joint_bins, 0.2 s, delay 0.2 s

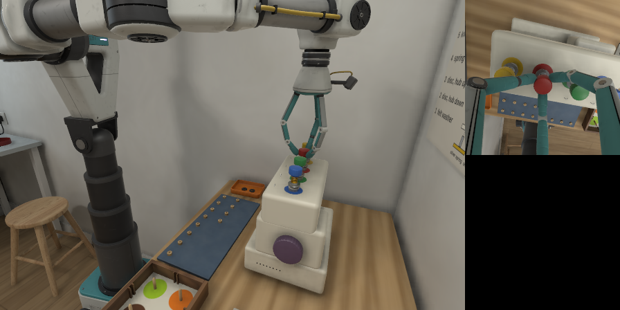R joints 95 19 -96 56 -84 89 -24, 667 -61 282, 0 0 -100, -49 -87 0, 22, tips 0 -17 199, 16 8 199, -15 9 199. Torso joints 422. Base. Camera 615 -671 500, -20 91 -36, 98 22 1

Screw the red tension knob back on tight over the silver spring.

128 128 127 128 129 127 213 10 128 130 127 127 127 127 131 127 127 128 128 128 128
